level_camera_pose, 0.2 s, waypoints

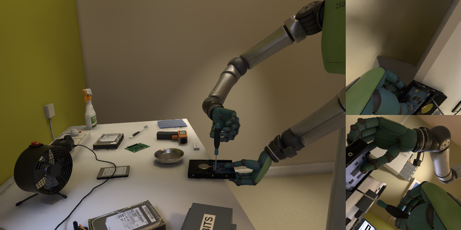R 129 239 681, -52 13 -84, 85 6 -52, 12, tips 13 30 126, 21 58 124, 4 57 123, -12 66 122, -27 70 109. L 166 369 704, -96 6 29, -1 -98 18, 10, tips 16 -30 126, 22 -57 124, 4 -54 121, -12 -53 120, -28 -62 109. Camera 373, -1 24 97, 100 4 0
R532560420448513416585506448012t500500500i500500500m500500500r500500500l500500500 L542592426404506529499402518010t500500500i500500500m500500500r500500500l500500500

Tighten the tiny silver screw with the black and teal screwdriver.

R532560420463514408593507464000t503529490i499488495m501489495r500500501 L542593426404506529499402519000t499478493i499510496m501504499l500499500
